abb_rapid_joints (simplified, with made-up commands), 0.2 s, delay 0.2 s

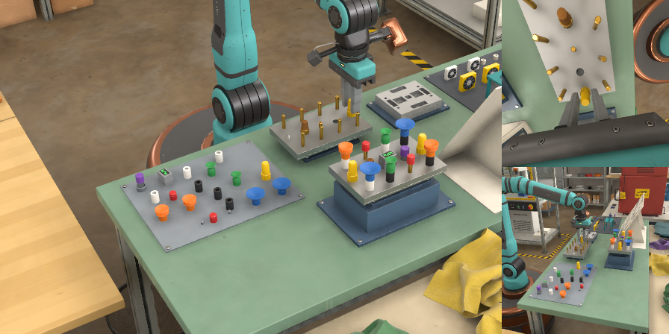R joints -23 -5 109 0 76 -89, 558 213 67, 0 0 -100, -93 -37 0, 23. Camera 2078 -114 1068, -80 5 -60, 11 99 -6
MoveAbsJ [-23.3,-4.8,108.9,0.0,75.7,-88.7], v10, fine, tool0;
g_MoveTo 22.7;

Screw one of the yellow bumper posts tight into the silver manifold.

MoveAbsJ [-23.2,-4.8,108.9,0.1,75.6,-147.5], v10, fine, tool0;
